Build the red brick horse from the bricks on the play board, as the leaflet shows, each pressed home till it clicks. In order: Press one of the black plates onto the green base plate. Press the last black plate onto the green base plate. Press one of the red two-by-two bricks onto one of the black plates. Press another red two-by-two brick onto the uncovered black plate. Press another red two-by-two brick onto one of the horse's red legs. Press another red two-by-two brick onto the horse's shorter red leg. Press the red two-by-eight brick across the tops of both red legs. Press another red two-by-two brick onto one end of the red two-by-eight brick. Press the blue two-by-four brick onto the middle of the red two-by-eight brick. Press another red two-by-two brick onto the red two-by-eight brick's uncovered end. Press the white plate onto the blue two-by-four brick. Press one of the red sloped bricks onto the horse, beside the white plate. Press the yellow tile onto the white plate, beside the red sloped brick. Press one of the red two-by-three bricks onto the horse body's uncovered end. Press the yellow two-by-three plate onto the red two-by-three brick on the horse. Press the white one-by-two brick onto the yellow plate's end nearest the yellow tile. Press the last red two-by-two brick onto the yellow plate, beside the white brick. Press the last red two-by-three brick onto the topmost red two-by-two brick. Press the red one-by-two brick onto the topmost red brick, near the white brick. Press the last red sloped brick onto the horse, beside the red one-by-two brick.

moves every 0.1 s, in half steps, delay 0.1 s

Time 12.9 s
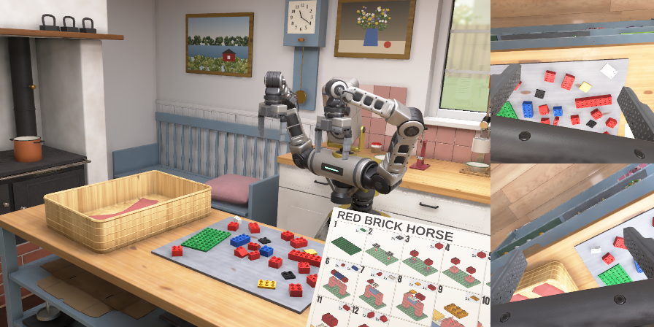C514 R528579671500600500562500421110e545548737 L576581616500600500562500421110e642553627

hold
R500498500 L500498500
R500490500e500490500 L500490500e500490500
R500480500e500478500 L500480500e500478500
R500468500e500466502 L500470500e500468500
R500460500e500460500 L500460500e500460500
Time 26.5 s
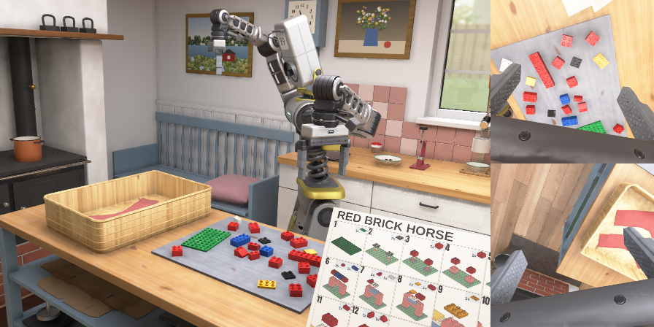C514 R475523714500600500506500400110e525492759 L553574523500600500410500457110e590547579

hold
L486508512500502500460e506496502
L471518525500502500460e514490506
L467546529500504500460e524486512
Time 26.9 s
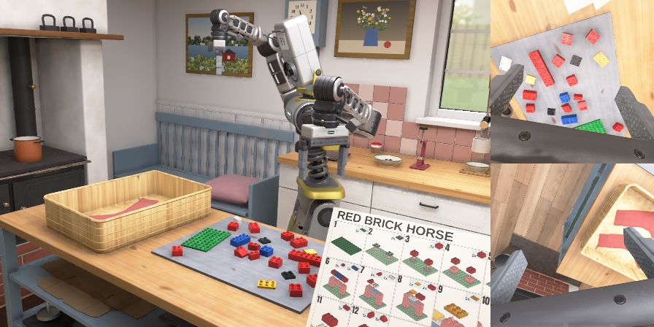C514 R475523714500600500506500400110e526492759 L551575525500600500409500458074e592546580

L471574527500506500471e524494510
L478592522500506500500
L480598518500506500500
L482598516500506500500
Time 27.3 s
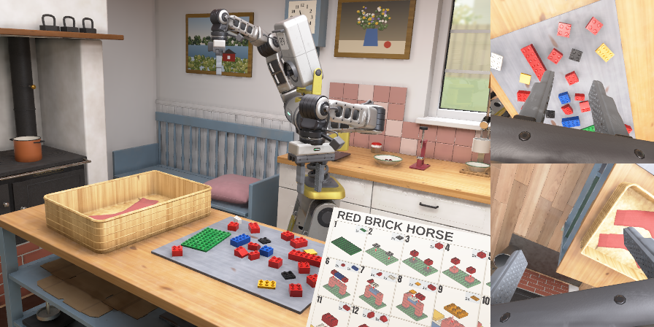C514 R475523714500600500506500400110e526492759 L546592530500600500408500461041e596546581

L482598516500506502500
L482598516500506502500
L482598518500506500500
L482596518500506500500
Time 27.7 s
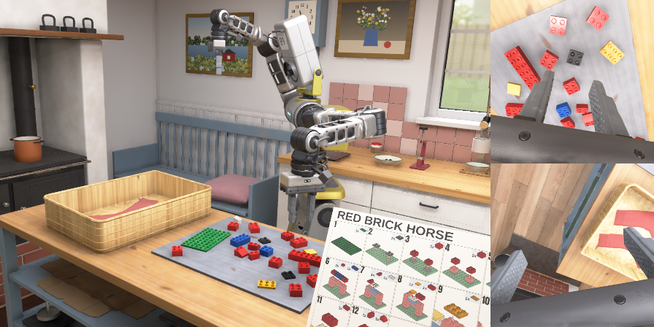C514 R475523714500600500506500400110e526492759 L541616534500600500406500466041e595549581

L484596516500506500500
L486586514
L488574510500504500500
L492556506
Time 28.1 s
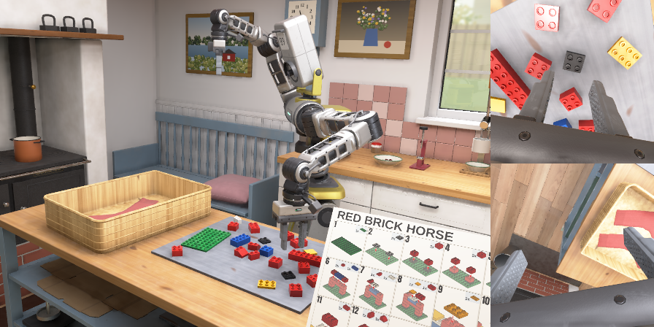C514 R474523714500600500506500400110e526492759 L538635537500600500405500469041e590552578

L498538504
L500520502
hold
hold
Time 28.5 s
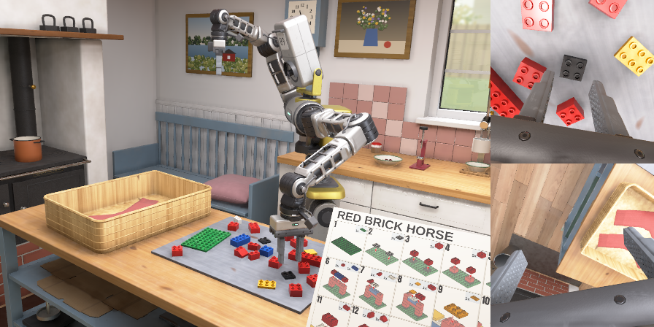C514 R475523714500600500506500400110e526492759 L538640538500600500405500469041e588553578

hold
L500520500
L500542498
L500546498500502500500
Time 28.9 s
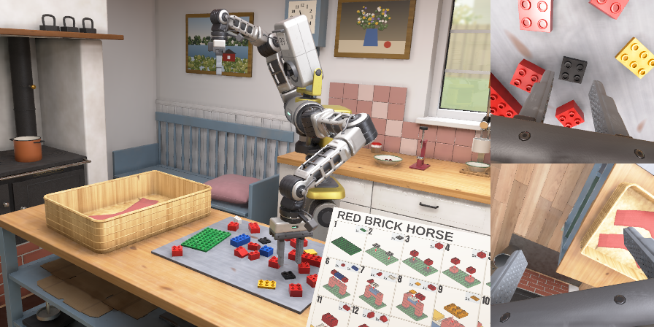C514 R475523714500600500506500400110e526492759 L537645538500600500405500470041e586554577

L500536498
L500520500
hold
hold
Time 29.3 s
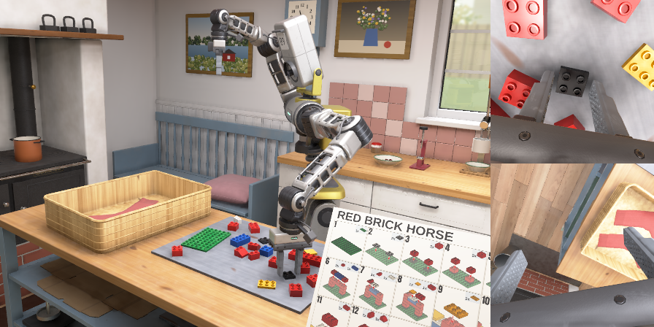C514 R474523714500600500506500400110e526492759 L537649538500600500405500470041e584555576

hold
L500500500500500500460
hold
hold
hold
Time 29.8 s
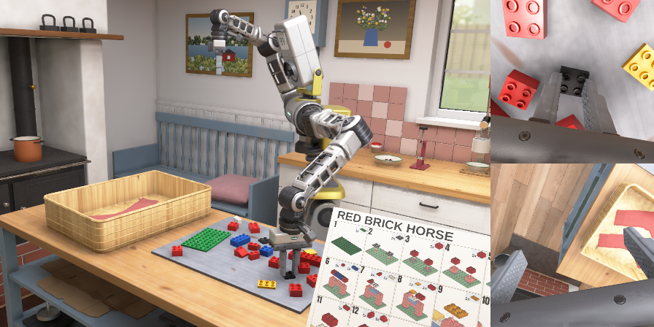C514 R474523714500600500506500400110e526492759 L537649538500600500405500470024e584555576

L500486500
L500464500
L490452516500504500500
L467454541500512500500
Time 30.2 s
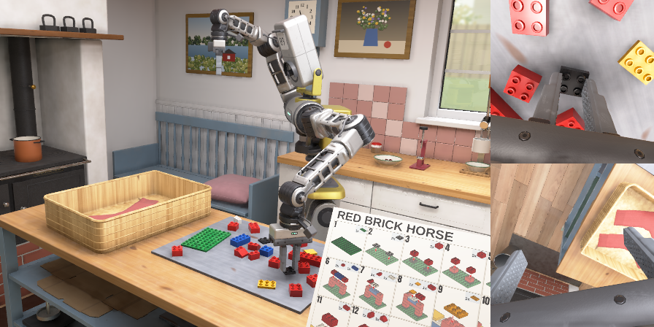C514 R475523714500600500506500400110e525492759 L537643539500600500404500471024e587553577

L447468563500520500500
L437486575500524500500e490510496
L430500581500526500500
L428502583502526500500
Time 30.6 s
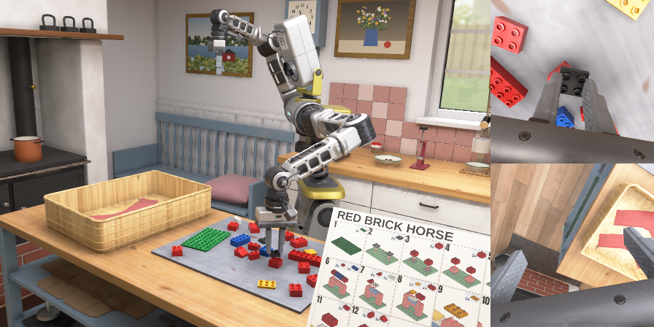C514 R475523714500600500506500400110e525492759 L524639554500600499401500488024e585554577

L430502585502528500500
L430502583500528500500
L430502583500526500500
L430502583502526500500
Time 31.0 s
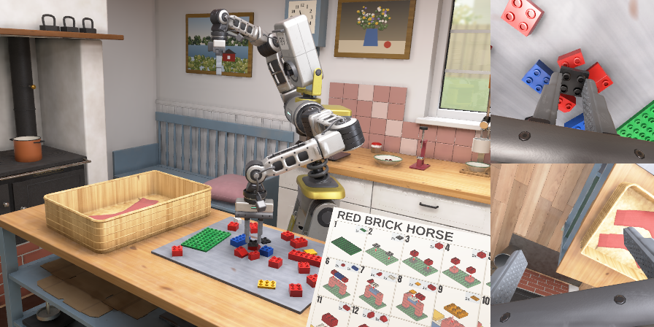C514 R475523714500600500506500400110e526492759 L509639572500600500400500508024e575557575

L432502583502528500500
L430502583500528502500
L430500583500526502500
L430500583500526500500
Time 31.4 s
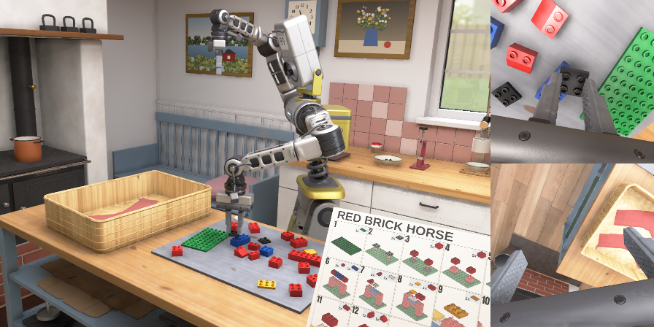C514 R475523714500600500506500400110e526492759 L494640590500600500404500528024e561562574

L434504577500526500500
L441510569500524500500
L457516551500518500500e444512515
L475524530
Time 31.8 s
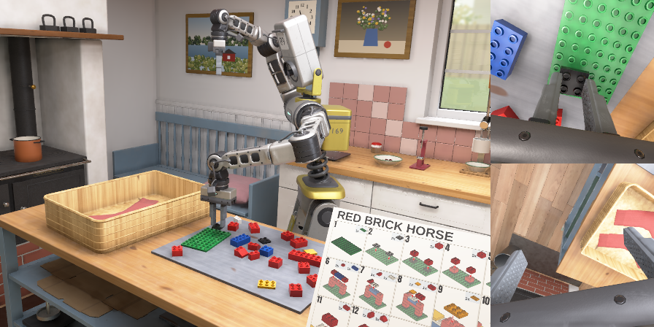C514 R474523714500600500506500400110e526492759 L481642604501600500410501544024e545567577

L490522512500502502500
L498514504
hold
hold
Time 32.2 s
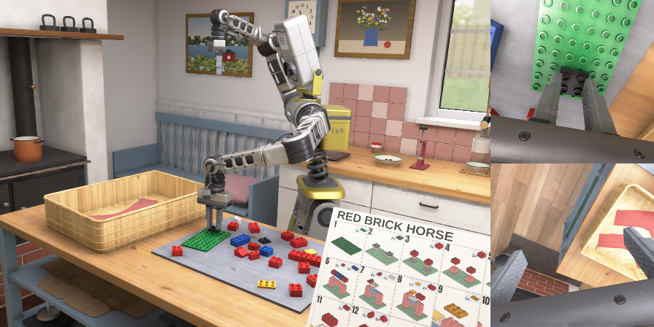C514 R475523714500600500506500400110e526492759 L480645606500600500411500545024e543568578

L502506496514500504500
L502510492526500507500
L502508492520500506500
L500504498
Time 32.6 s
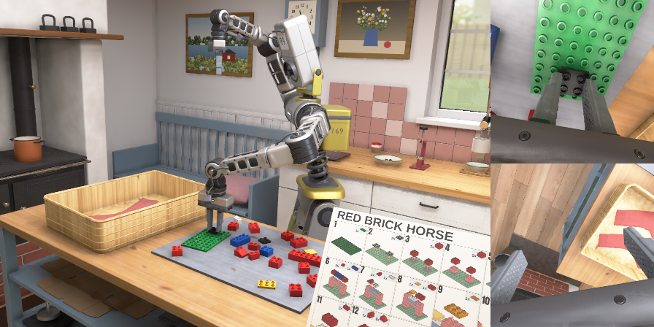C514 R475523714500600500506500400110e526492759 L480646604496599512411491544024e547568577

L500504504
L498502506
L498502506
L498502504
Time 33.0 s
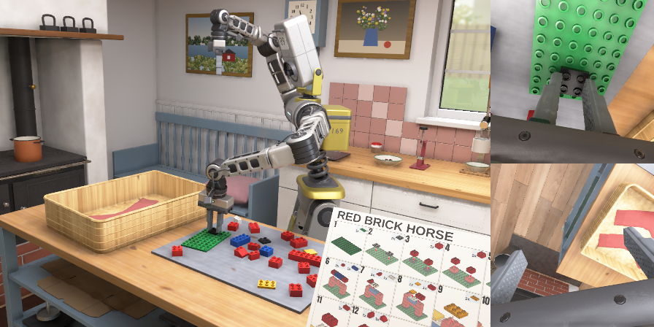C514 R475523714500600500506500400110e526492759 L480647605496599512411491545024e547568577

L500502504492500498500
L500502502484500496500
L500502502484500494500
L500504500486500494500
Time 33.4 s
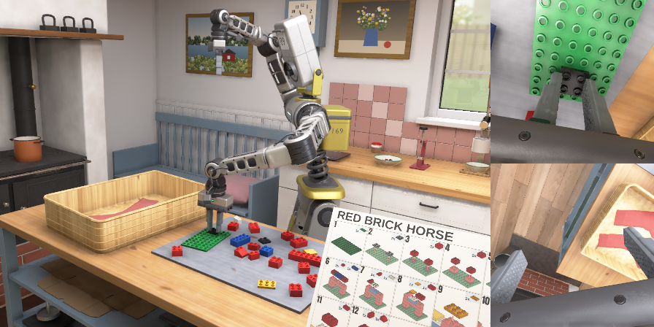C514 R474523714500600500506500400110e526492759 L480647606499600502411498545024e544569578

L502514498492500496500
L504522496
L506522496500500498500
L504516496
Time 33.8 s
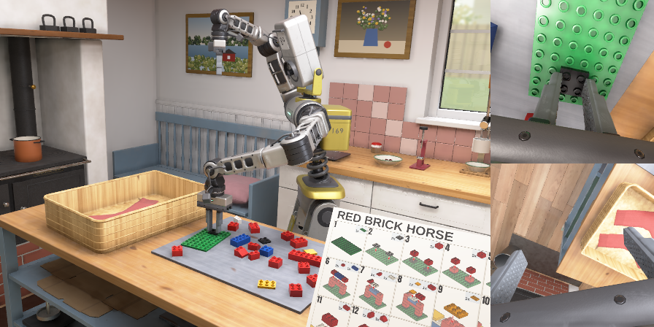C514 R475523715500600500506500400110e526492759 L480648606500600500411500545024e542569579

L502510498500500498500
L502504498500500500500
L500502498
hold
hold
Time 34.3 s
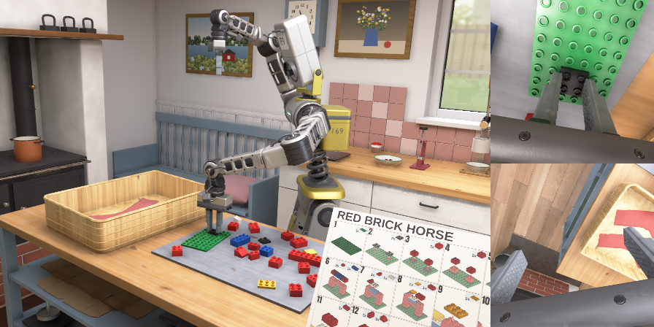C514 R475523714500600500506500400110e526492759 L480648606500600500411500545024e543569579

hold
L500502500500500500540
hold
hold
hold
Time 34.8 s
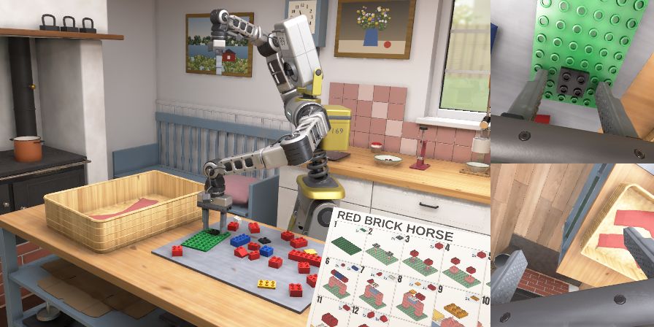C514 R474523714500600500506500400110e526492759 L480648606500600500411500545064e543569579

L502496500
L506480498500502500500
L516462494500506500500
L546460489500518500500
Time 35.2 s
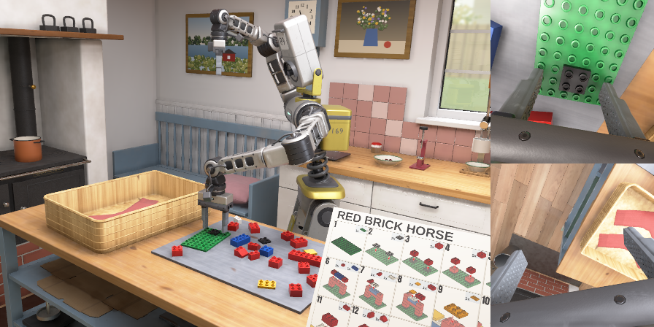C514 R474523714500600500506500400110e526492759 L482644605500600500412500547064e545568578

L576470481500530500500
L592480478500536500500
L596486476500538500500
L596486476500538498500
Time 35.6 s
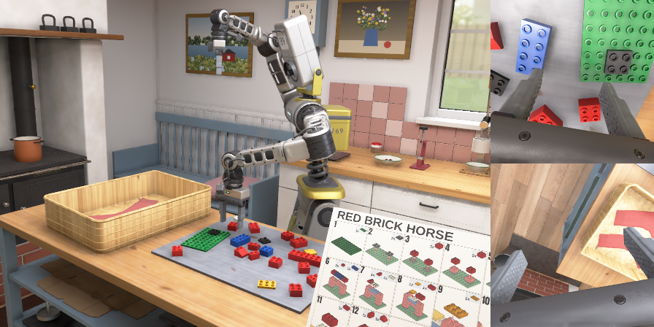C514 R475523714500600500506500400110e525492759 L500639601499600500426500567064e563561574

L596488478500536498500
L588492480500532498500e590470508
L578500482500528500500
L552512487500520500500
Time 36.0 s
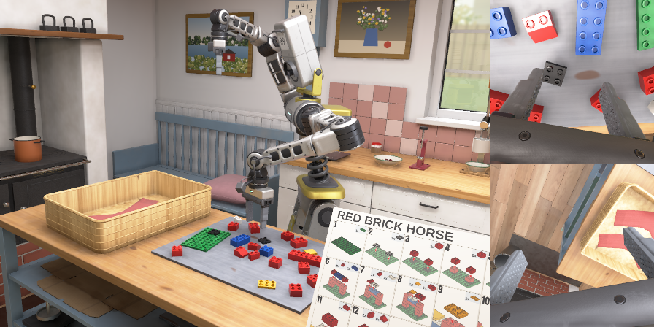C514 R475523714500600500506500400110e525492759 L520638596499600500446500584064e582555576

L526524493
L508518498
hold
L500500500500500500500
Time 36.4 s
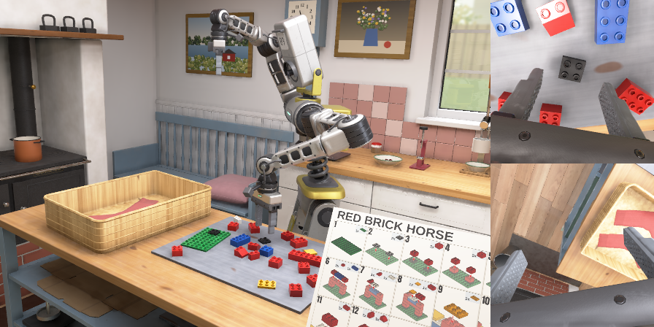C514 R474523714500600500506500400110e525492759 L522640596500600500448500585064e584554576

L500500500
L500504500
L500522500
L500538500
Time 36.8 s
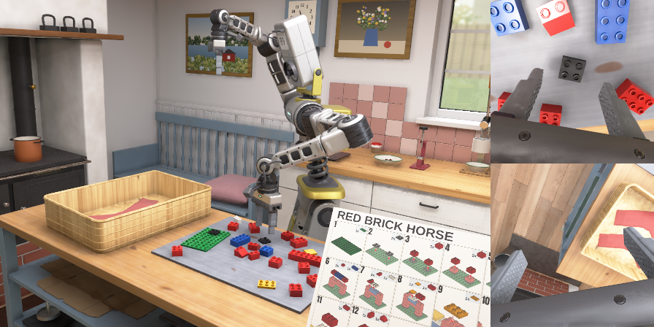C514 R475523714500600500506500400110e526492759 L522642596500600500448500585064e583554576

L500542500
L500534498
L500520498
L500506500
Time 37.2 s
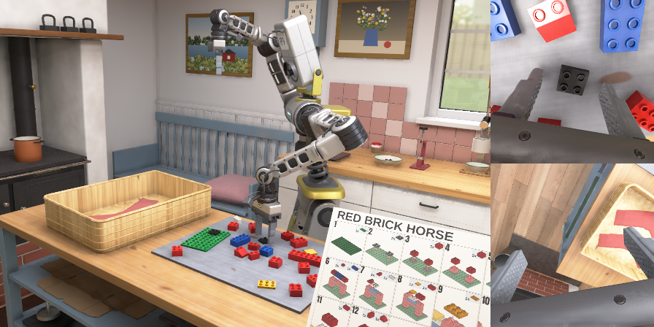C514 R474523714500600500506500400110e526492759 L522650595500600500448500585064e580555575

hold
hold
L500500500500500500460
L500500500500500500460
L500500500500500500460
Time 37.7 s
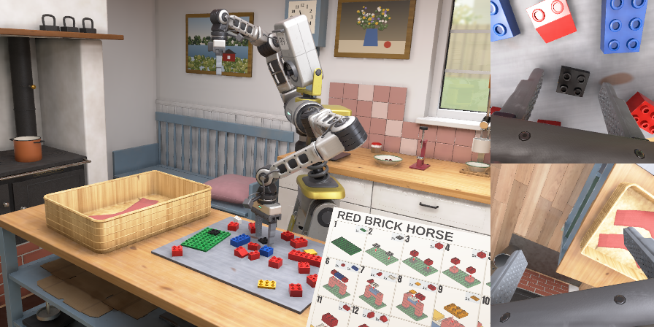C514 R474523714500600500506500400110e526492759 L522649596500600500448500585025e580555575

L500500500500500500475
L500496500
L500476500
L494456500
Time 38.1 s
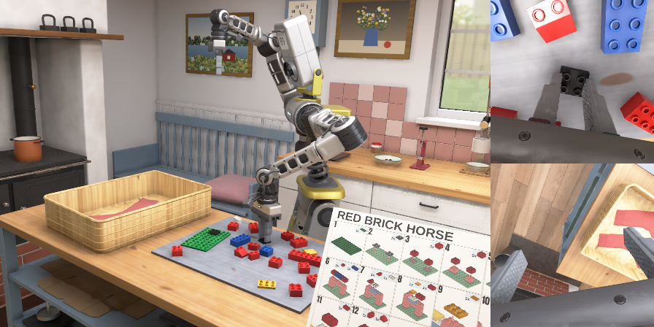C514 R474523714500600500506500400110e526492759 L522647596500600500448500585024e581555576

L466452493500490500500
L432460487502480500500
L406476480502474498500
L396492478500470498500
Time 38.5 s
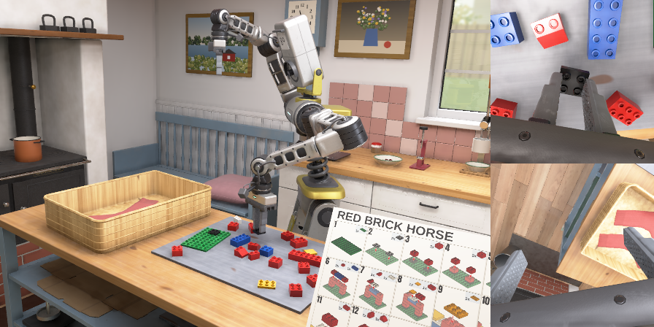C514 R475523714500600500506500400110e526492759 L513639594500600500440499580024e574557574

L394500480498468500500
L394500478498468502500
L394500478500468502500
L396500478500468502500e408520516
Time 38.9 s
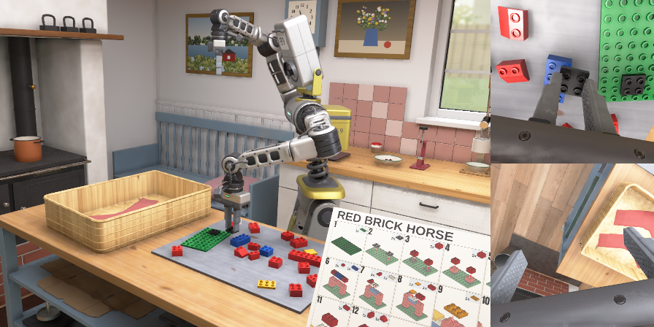C514 R475523714500600500506500400110e526492759 L490639589500600500423500564024e555564575

L404506480498470500500e418514520
L418510482498474500500
L448522489498484502500
L474528493498494502500
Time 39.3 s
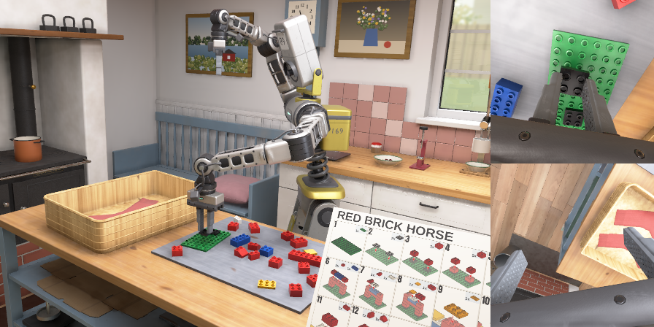C514 R474523714500600500506500400110e526492759 L471640585501600501411500546024e540568579

L492520496
hold
hold
hold
